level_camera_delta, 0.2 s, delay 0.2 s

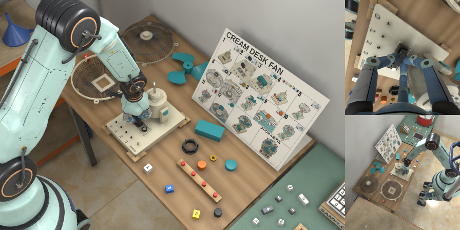R -122 1105 780, -1 99 14, 74 -9 67, 8, tips 0 -18 147, 6 7 144, -6 7 144. Base. Camera 1168, 0 81 58, 100 0 0

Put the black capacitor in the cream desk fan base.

R500505500500500500492t500517491i487489490m513489490
